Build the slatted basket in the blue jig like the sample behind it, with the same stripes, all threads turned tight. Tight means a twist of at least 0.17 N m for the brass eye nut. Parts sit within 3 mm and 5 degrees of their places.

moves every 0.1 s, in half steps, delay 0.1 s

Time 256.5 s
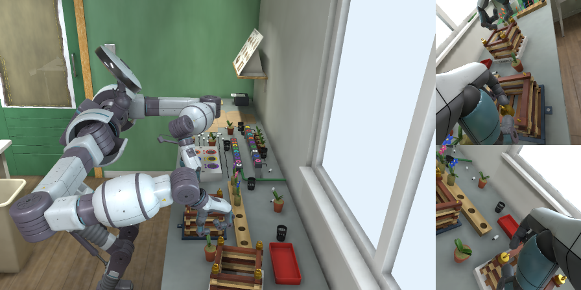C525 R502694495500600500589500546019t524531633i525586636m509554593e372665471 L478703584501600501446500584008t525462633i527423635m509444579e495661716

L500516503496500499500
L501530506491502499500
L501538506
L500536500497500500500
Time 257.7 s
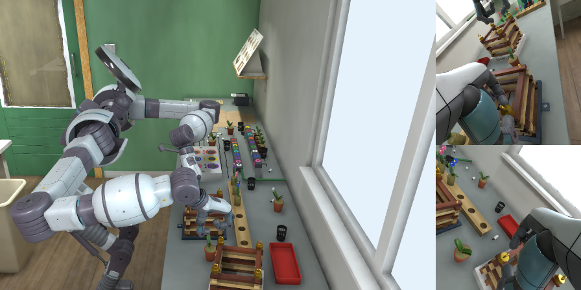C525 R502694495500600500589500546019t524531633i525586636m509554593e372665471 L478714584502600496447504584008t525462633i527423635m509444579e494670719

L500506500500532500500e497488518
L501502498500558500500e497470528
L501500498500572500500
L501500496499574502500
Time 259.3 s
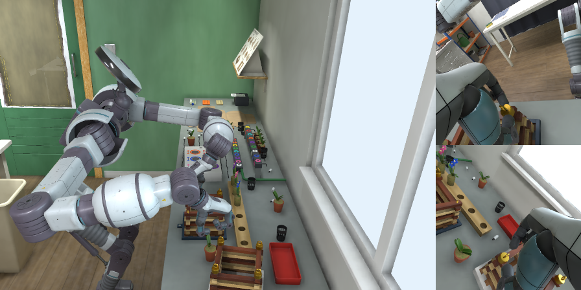C525 R502694495500600500589500546019t524531633i525586636m509554593e372665471 L477715582496600499584503553008t525462633i526423635m509444579e496674702

Re496492499
hold
Re497482498
hold
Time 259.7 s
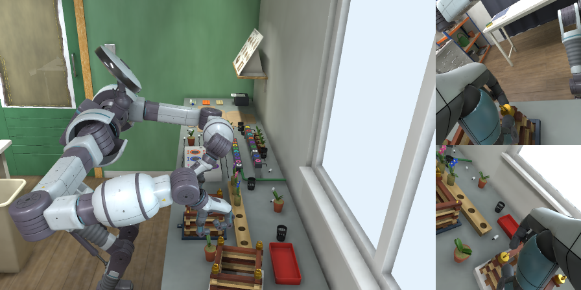C525 R502694495500600500589500546019t524531633i525586636m509554593e371664471 L477715582496600500584503553008t525462633i526423635m509444579e496674702

Re496482499 Le500500500
hold
Re496482499 Le500500500
hold
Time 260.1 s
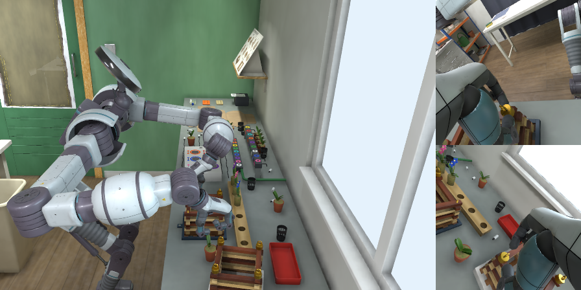C525 R502694495500600500589500546019t524531633i525586636m509554593e371661471 L477715582496600500584503554008t525462633i526423635m509444579e496674702

Re496482502
hold
Re496480502
hold
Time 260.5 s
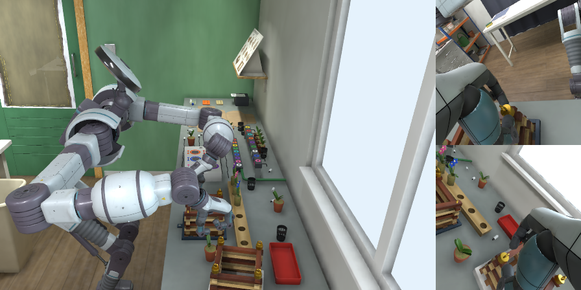C525 R502694495500600500589500546019t524531633i525586636m509554593e370657471 L477715582496600500584503553008t525462633i526423635m509444579e496674702

Re499478502
hold
Re499480502
hold
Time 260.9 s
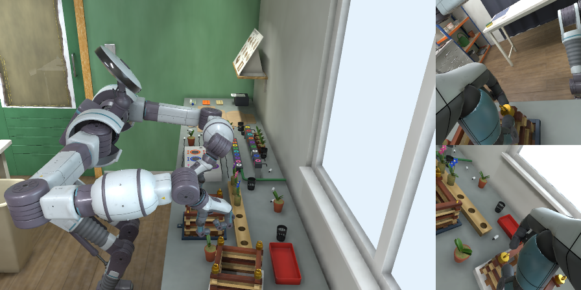C525 R502694495500600500589500546019t524531633i525586636m509554593e370654471 L477715582496600500584503553008t525462633i526423635m509444579e496674702

Re499480502
Re496474502
hold
Re496480502
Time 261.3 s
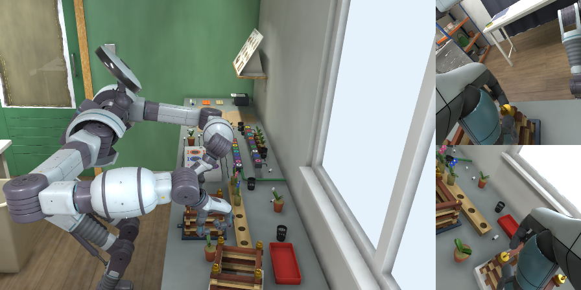C525 R502694495500600500589500546019t524531633i525586636m509554593e369649471 L477715582496600500584503553008t525462633i526423635m509444579e496674702

Re498474503
R500500500
Re496482502
Re498474503
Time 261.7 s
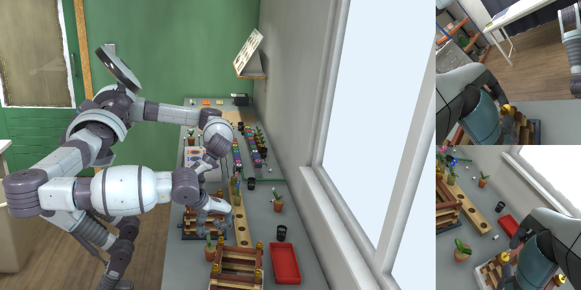C525 R502694495500600500589500546019t524531633i525586636m509554593e369645472 L477715582496600500584503554008t525462633i526423635m509444579e496674702

Re499468504
R500500500
hold
hold
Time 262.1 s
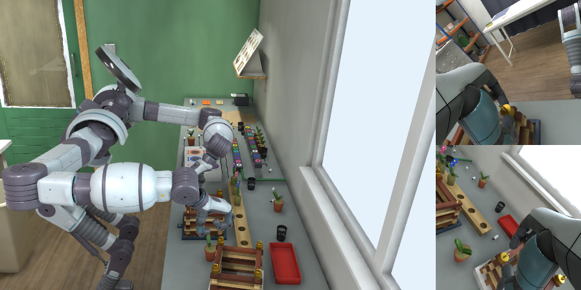C525 R502694495500600500589500546019t524531633i525586636m509554593e368640473 L477715582496600500584503554008t525462633i526423635m509444579e496674702

R499500502 Lt499495499
R499502512500496500500 Lt500498500i501503499
R498504523500490500500 L500498500t501500500i500500501
R496506536500484500500 Lt500501500i500499500
R496506546500482500500
